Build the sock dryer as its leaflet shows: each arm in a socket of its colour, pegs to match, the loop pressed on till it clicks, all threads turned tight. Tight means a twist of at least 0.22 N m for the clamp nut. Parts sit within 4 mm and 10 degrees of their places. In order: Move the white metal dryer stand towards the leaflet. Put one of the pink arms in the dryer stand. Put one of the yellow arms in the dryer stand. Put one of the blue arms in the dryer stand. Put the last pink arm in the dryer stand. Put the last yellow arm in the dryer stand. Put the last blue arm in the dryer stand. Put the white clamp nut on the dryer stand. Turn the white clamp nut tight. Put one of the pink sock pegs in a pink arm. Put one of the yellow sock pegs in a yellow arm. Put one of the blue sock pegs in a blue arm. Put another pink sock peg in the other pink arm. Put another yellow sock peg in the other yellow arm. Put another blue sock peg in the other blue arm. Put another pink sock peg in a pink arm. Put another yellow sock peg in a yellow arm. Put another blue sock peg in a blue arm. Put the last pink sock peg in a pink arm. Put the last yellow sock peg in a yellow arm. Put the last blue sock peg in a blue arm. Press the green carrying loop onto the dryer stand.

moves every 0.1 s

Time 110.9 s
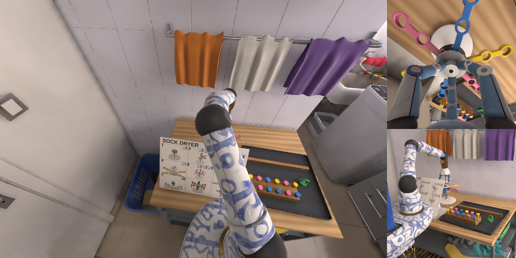C548 R542661389500600501600500501024t500479645i517509646m484511645e515570317

R499500500499557501500
R499500500499556501500e487513502
R499500500499553500500
R499500500499541500500
R500500500500528500500
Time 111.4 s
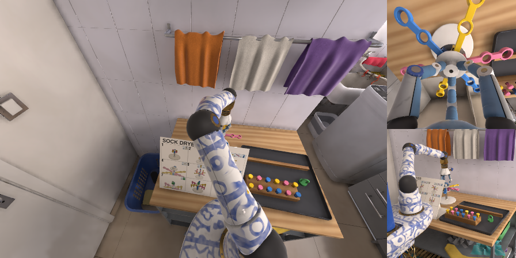C548 R542661389500600501560501420024t500479645i517510646m483511645e509575317

R500500500500514500500
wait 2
Rt500512495i486490492m511490494
Rt500504499i495496498m504496499
Rt500499500i501500500m499500500
Rt500499500i501501500m499501500
Rt500499500i501501500m499501500
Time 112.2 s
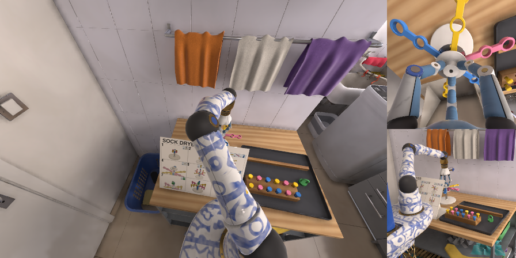C548 R542661389500600501549501413029t500477646i519511646m481512646e509575318

Rt500498500i502501500m498501500
hold
Rt500499499
R500500500i502501500m498500500
Rt500499500i502501500m498501500
R500500500500498500500t500497501i504502500m496502500
R500499500500488500500t500495501i505502500m495502500
R500499500500475500500i504502500
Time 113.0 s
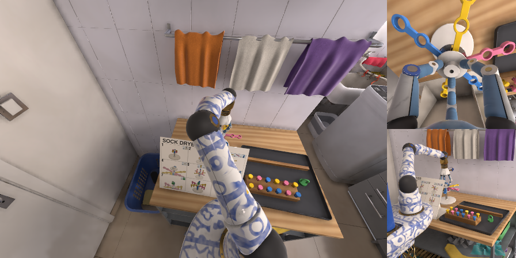C548 R542661389500600501559501420040t500472646i524514646m476514646e509575318

R500499500500459500500
R500499500500446500500e509492499
R500499500501440500500
R500499500501439500500
R501499500501440499500
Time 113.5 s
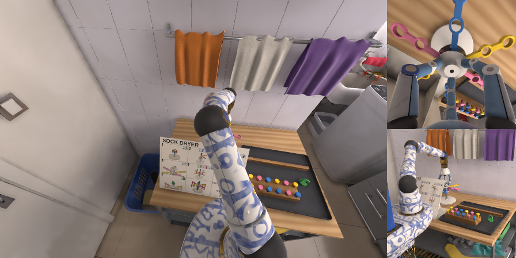C548 R542660389500600500600500507043t500471646i526515646m474514646e515570317

R500499500500440499500
R500499500500440500500e512492499
R500499500500439500500
R500500499500439500500
R500499500501439500500
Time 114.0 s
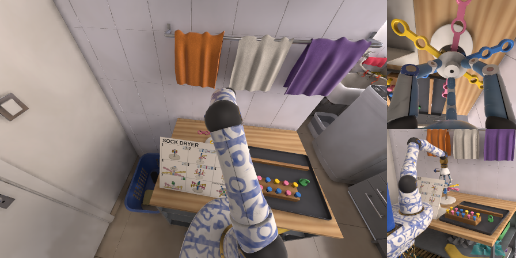C548 R542661389500600500539500592043t500471646i526515646m474515646e522565316

R500499500501440500500
R500499500500440499500
R500500500500440499500e512496500
R500500500500439500500
R500500500500439500500
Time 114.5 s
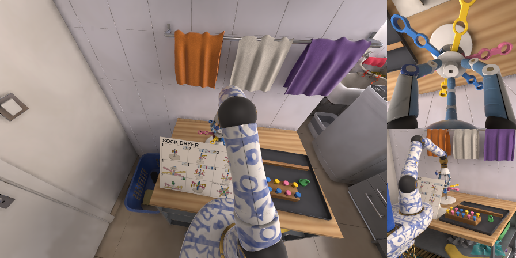C548 R542661389500600500435500576043t500471646i526515646m474515646e530562316

R501499500501439500500
R500500500501439500500
R500500499500440499500e513498499
R500500500500440499500
R500500500500439500500t500502500i498499500m502499500
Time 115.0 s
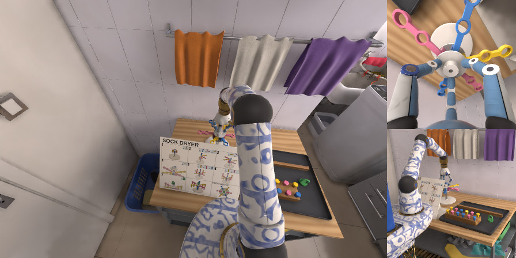C548 R542660389500600500403500476043t500471646i526515646m474514646e538560316

R500500500501439500500i497498499
R500500500501442500500t500507498i490494497m509495497e513499500
R500500500500452500500t500501500i499499500m501500500
R500501500500465500500t500505498i494497498m506497498
R500501500500481500500t500509497i490494496m511494496
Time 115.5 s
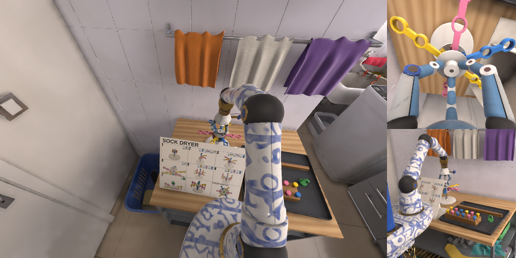C548 R542661389500600500455500411030t500476645i519511645m480511645e545560316

R500500499500493500500t500515494i482490491m518490491
hold
R500499500500502500500t500512495i484491492
R500499500500512500500
R500499500500524500500
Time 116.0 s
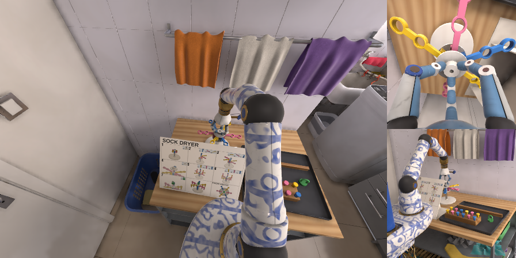C548 R542661389500600500447500415025t500479644i518510644m482510644e545560316

R500499500500538500500m515492493
R500499500500550500500
R500499499500556500500e483500500
R500500499500557501500
R500500499499557501500
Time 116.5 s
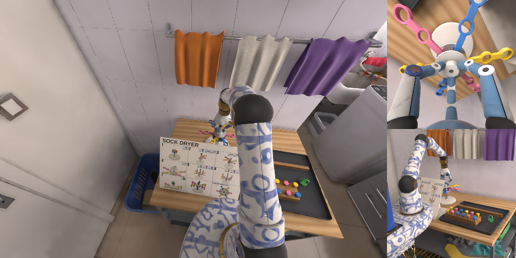C549 R542661389500600501400500491025t500479645i518510644m482510645e538560316

R500500499499557500500
R499500499499557500500
R499500499500556500500e483504500
R499500499499556500500
R499500499499557500500
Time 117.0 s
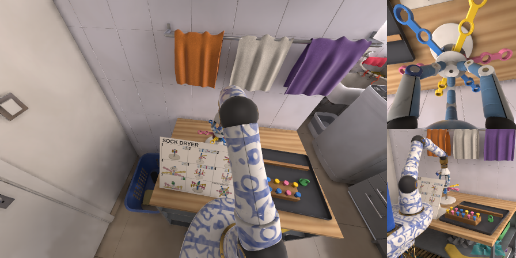C548 R542661389501600500442500581025t500479645i517510645m482510645e531562316

R499500499499557501500
R499500499500557501500e484505501
R499500499500556500500
R499500499499557500500
R499500500499557500500m516493491
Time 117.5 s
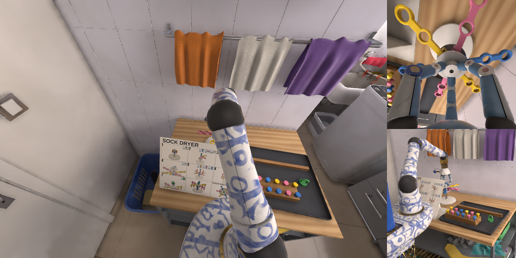C548 R542661389500600500541500591025t500479644i518510645m482510645e523565317

R499500500499557500500
R499500500500557500500e485509501
R499500500500557500500
R499500500500556500500
R499500500499556500500
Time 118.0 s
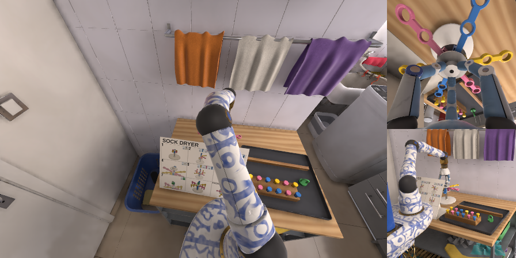C548 R542661389500600500599500512025t500480644i518510645m483511644e516569317

R499500500499557500500e487511502
R499500500500557500500
R499500500500556500500
R500500500500553500500i483491491e489511502
R500500500499542500500m515491493
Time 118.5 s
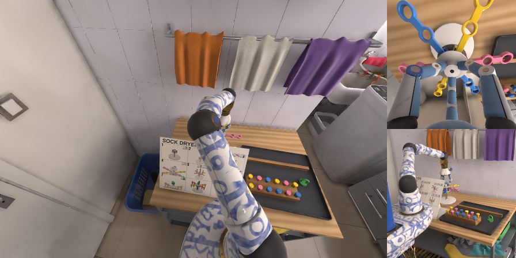C548 R542661389500600500564500423025t500480644i518510645m483511644e510575318

R500500500500528500500
R500500500500514500500
hold
hold
Rt500508497i486493493m511494494
Rt500503499i495498498m504498498
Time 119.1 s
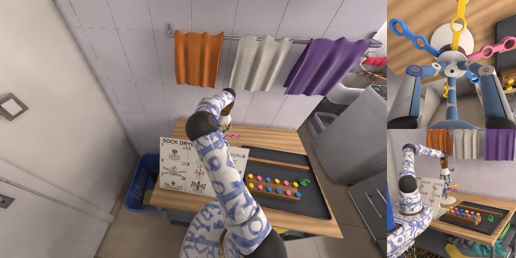C548 R542661389500600500549500413025t500479645i518510645m483511645e509576318

R500500500500498500500t500499500i501500500m499500500
R500500500500488500500t500499500i501501500m499501500
R500499500500474500500t500498500i501501500m499501500
R500499500500458500500t500498500i502501500m499501500
R500499500501446501500t500497500i503501500m498502500e510491499
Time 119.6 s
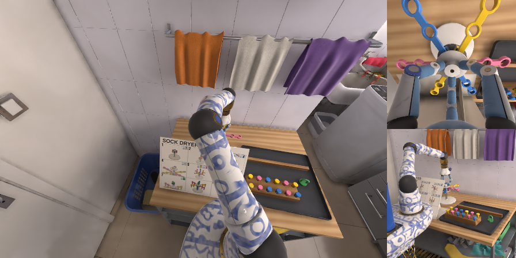C548 R541661389500600499583500444031t500477645i521513645m481512645e511574318

R500499500501441501500
R500499500501440500500t500498500i502501500m497502500
R501498500501440500500t500497501i502501501m496502501
R501499500500439500500t500496501i502501501m496501501
R500499500500439500500i502501501m497501501e512492499
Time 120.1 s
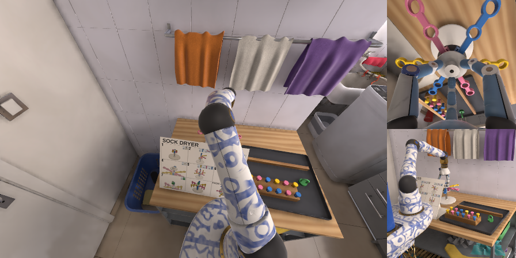C548 R542661389500600499587500549040t500472646i524514646m476514646e518568317

R500499500501439500500m498501501
R500499500501440500500t500499501
R501499499501439500500i501501500
R500500500500439500500m499500500
R500499500500439499500e512495499
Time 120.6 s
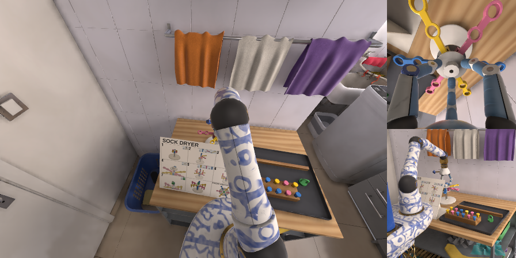C548 R541661389500600500495500600043t500471647i526515646m474515647e525564316

R500499500501440500500
R500500499501440500500
R501500500500440500500t500499500
R500500500500439499500
R500499500501439500500e513496499
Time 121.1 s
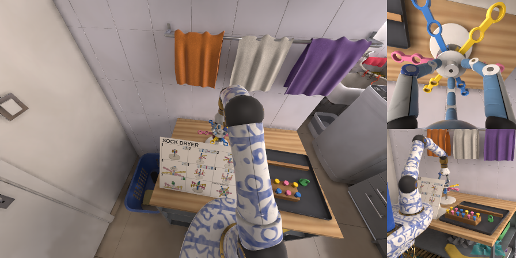C549 R541661389500600500408500540044t500470647i526515646m474515646e533561316

R500499500501439500500
R500500500500440500500
R500501500500440499500t500503500i498499500m502499500
R500500500501440500500t500504499i497498499m504498499
R500500500501442500500t500509497i490494496m510494496
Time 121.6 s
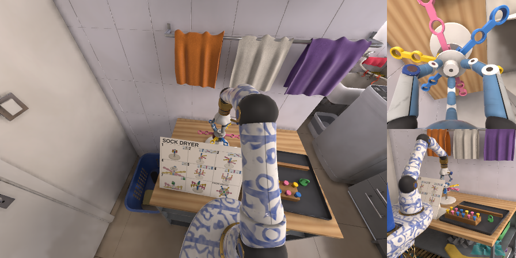C548 R541661389500600501423500436039t500473646i524514646m476514646e541560316

R501500500500452500500t500502500i498499500m502499500
R500501500500465500500t500505499i494497499m505497499
R500500500500481500500t500508497i491494496m509495496
R500500499500493500500t500515494i482489491m518490491
Rt500511495i487492493m512493494
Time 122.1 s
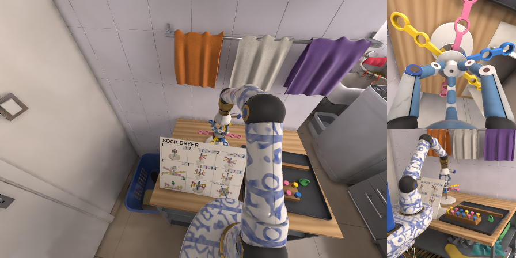C549 R542661389500600500458500409026t500478645i518511644m483509644e546560316

R500499500501502500500t500508497i491494496m509496497e495499499
R500499500500512500500
R499499500500523500500
R500500500500538500500m508495496
R500500499500550500500
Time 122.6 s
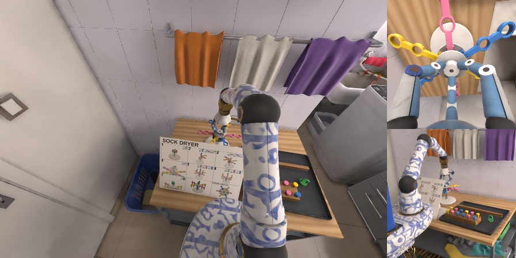C548 R542661389500600501424500435026t500478645i519510645m483510644e543560316

R500500499499556501500t500509497i488495495m508493496
R500500500499557501500t500511496i486494494m511492495
R500500500499557500500t500512495i485493493m513492493e483502501
R500500500500557500500t500513494i484492492m514491492
R500500499500557500500
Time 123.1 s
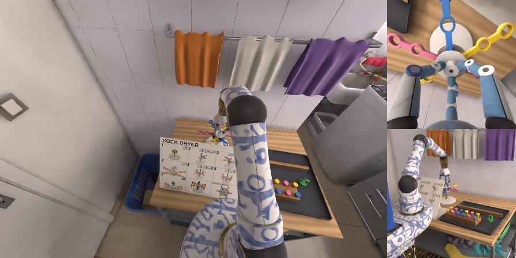C548 R542661389500600501405500532025t500479645i518510645m483510645e535561316

R500500499499557500500
R499500500499557500500e483506501
R499500500500557500500
R500500499500557500500
R500500500499557501500
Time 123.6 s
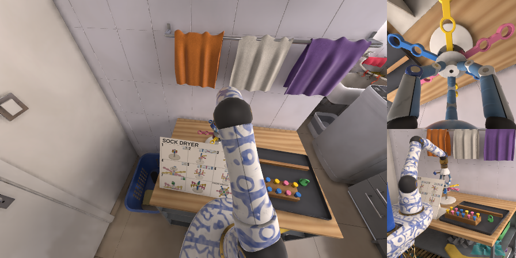C548 R542661389501600500480500598025t500479645i518510645m483510645e527563316

R500500500499556501500e485507501
R500500499500556500500
R500500499500557500500
R500500500499557500500
R500500500499557500500
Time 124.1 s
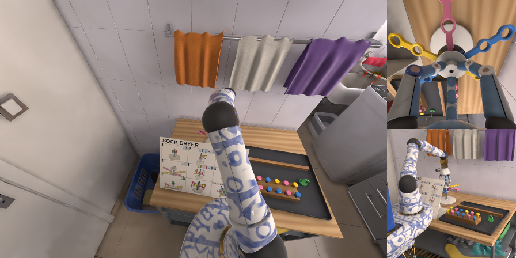C548 R542661389500600499574500567025t500479645i518510645m483510644e520567317

R500500499500557500500e485510501
R500500499500557500500
R500500500499557500500
R500500500499556500500
R500500499500557500500
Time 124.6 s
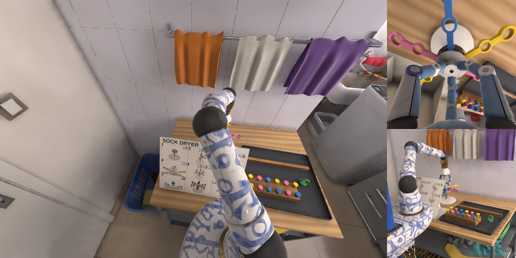C548 R542661389500600499596500471025t500479645i518510645m483510644e514572318

R500500499500556500500e486511501
R500500500500553500500t500512495i484493492m514489492
R500500500499541500500
R500500499500528500500
R500500500500514500500t500510496i487495494m511492494
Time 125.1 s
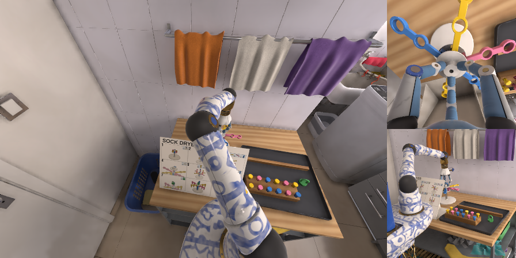C549 R542661389500600500550500414025t500479645i518510645m483510644e509576318

Rt500507497i490496496m508494496
Rt500508496i489496495m509493495
Rt500508497i490496496m508493496
R500500500500500500500t500506498i493497497m506495497
Rt500502499i497499499m502498499
R500500500500498500500t500499500i501500500m500501500
R500500500500488500500t500499500i501501500m499501500
R500500500500474500500t500498500i501501500m499501500
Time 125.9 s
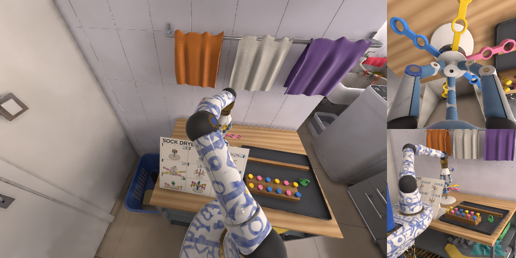C548 R542661389500600500555500417029t500477646i519512645m481511645e509576318

R500499500501458500500t500498500i502501500m498501500
R500498499501447500500t500497500i503501500m497502500e509490498
R501499499501441500500m497502500
R500499500501439500500t500498500i502501500m498501500
R500499500501439500500t500498501i502501501m498501501
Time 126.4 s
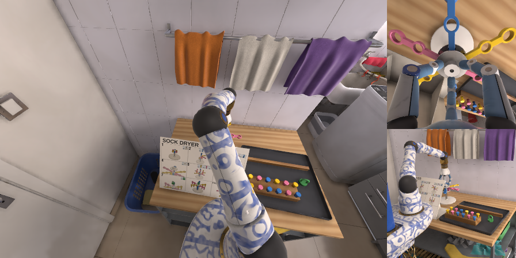C548 R542661389500600500600500495036t500474646i522513645m477513645e515570317

R500499500501440500500t500497501i503501501m498502501e511491499
R500499500501439500500i503501501m498502501
R500499500501439499500m498502501
R501499500501440499500t500499500
R500499500500440500500i501501500
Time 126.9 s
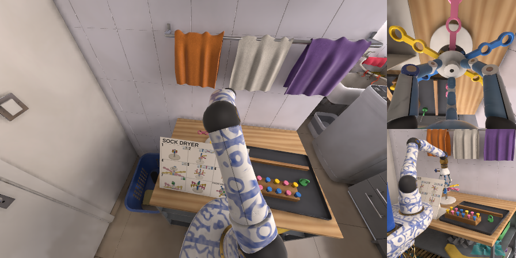C548 R542661389500600501549499587042t500471647i525514646m475515646e522565316

R500500500500439500500
R500500500501439500500e514495500
R500500500501440500500
R500499500500440500500
R500499500500440499500
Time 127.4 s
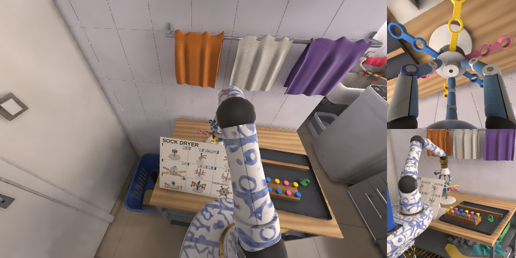C548 R542661389499600500444499583043t500470647i526515646m475515647e530562316

R500500500501439499500
R500500500501439500500
R500500500500440500500e513498500
R500500500500439500500
R499501500500439500500t500503500i498499500m502499500
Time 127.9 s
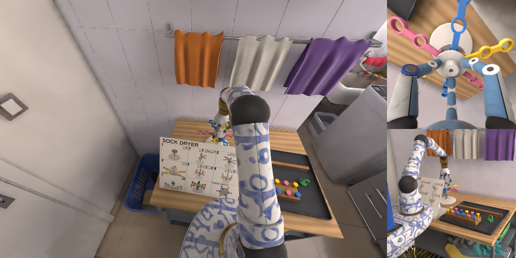C548 R542661389500600500401500486043t500470647i526515646m475515647e538561316

R500500500501439500500t500503499i497498499m504498499
R500500500501442500500t500508497i490494496m510494496
R500500499501452500500t500501500i499500500m501499500
R500501500500465500500t500504499i496498499m504497498e505500500
R500501500500481500500t500507498i492495497m509495497
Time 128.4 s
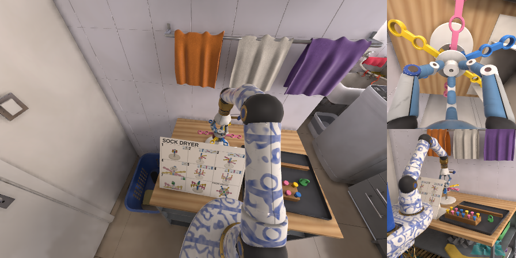C548 R541661389499600500452500412032t500475645i521512645m480512645e545560317

Rt500514495i483490492m517490492
hold
R500500500500502500500t500507498i491494496m508496497
R500500500500511500500
R500500500500523500500
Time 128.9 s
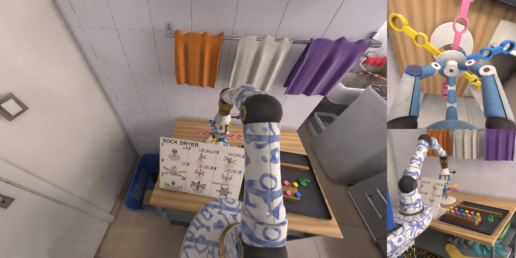C548 R541662389499600500451500413026t500479645i519511645m484510644e544561317

R500500500500538500500m507495496
R501500500500550500500
R501500500499556500500t500508496i489494495m508494495
R501500499499557500500t500509496i487493494m510492495
R500500499499557500500t500511495i486492493m512491493e483502500
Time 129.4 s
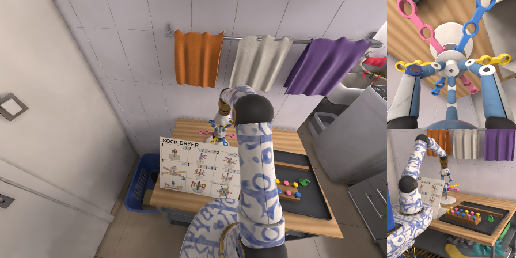C549 R542662389500600500402500481026t500479645i519511645m484510644e539561316

R500500499500557501500t500511495i485491492m513491493
R500500499500557501500
R500500499499557500500
R500500499499557500500
R500500499499557500500e483505500
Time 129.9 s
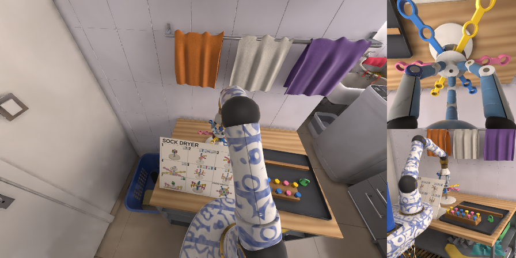C549 R542662389500600500434500575025t500479645i518511644m483510644e531562316

R500500499499557500500
R499500499500557500500
R499500499500556500500
R499500499500556501500e484508501
R499500499499557501500
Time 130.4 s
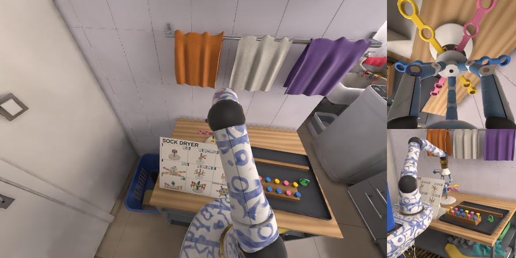C549 R542662389500600500530500595025t500479645i518511644m484510644e523565317

R499500499499557500500
R499500499499557500500m513490492
R499500499500557500500
R499500500500557500500e485510501
R499500500500556500500
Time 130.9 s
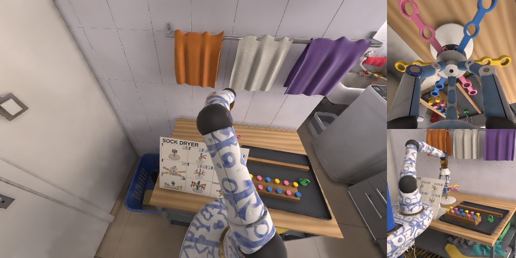C548 R542661389500600500598500521025t500479645i518511644m484510644e515570317

R499500500500557500500
R500500500500557500500
R500500500499556500500e488512502
R500500500499553500500m512490493
R500500501500541500500
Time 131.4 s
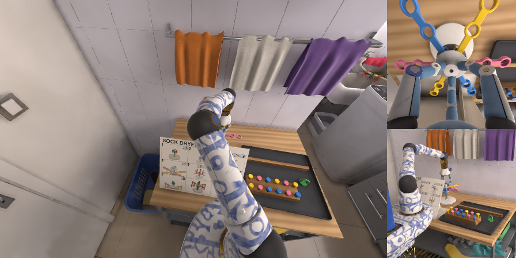C548 R542661389500600499570499428025t500479645i518511644m484510644e510575318

R500500500500528500500
R500500500500514500500
R500500501500505500500t500509496i489493494m509491495
Rt500506497i492495496m506493496
Rt500507497i491494496m507492496
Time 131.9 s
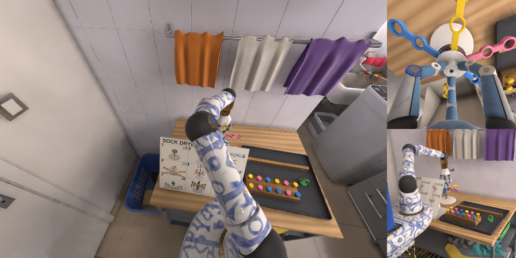C548 R542661389500600500549500413026t500479645i518511644m483510644e508577318

Rt500506497i492495496m507494496
Rt500502499i497498499m503498499
R500500500500498500500t500499500i501500500m500501500
R500500500500488500500t500499500i501501500m499501500
R500499500500475500500t500498500i502501500m498501500e503497500
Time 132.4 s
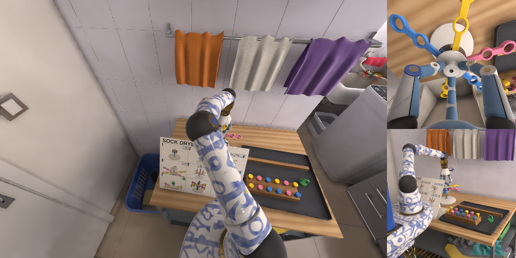C548 R542661389500600500558500419029t500477645i520513645m482511645e509576318

R500499500500459500500t500498500i502501500m498501500
R500499500501447500500t500497500i502501500m498501500
R501499500501442500500t500499500i501500500
R501499500500442500500e511491499
R500499500500441500500t500499500i502500500m498501500
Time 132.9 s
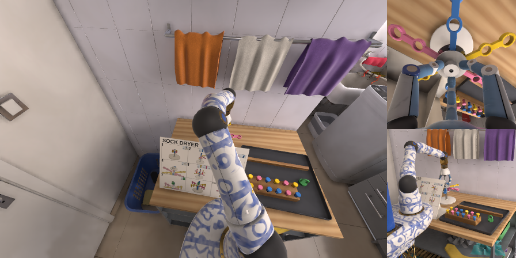C548 R542661389501600500600499503034t500475645i522513645m479512645e514571317

R500499500500441500500t500497501i503501501m496502501
R501499499501441500500i503502501
R500499500501441500500t500497501i503502501m497502501
R500499500500441500500t500498501i502501501m498501501e513492499
R500499500500441500500m498501501
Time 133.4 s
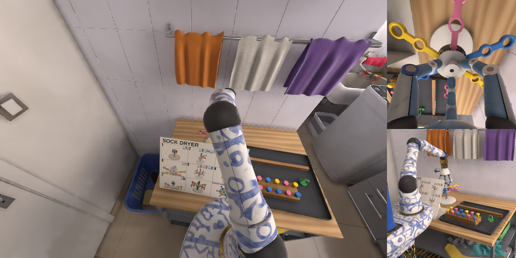C548 R542661389501600500545500589042t500471646i525515646m475514646e521566317

R500500500500441500500
R500500500500441500500
R500499500500441500500e514495499
R500499500500441500500
R500500500501441500500
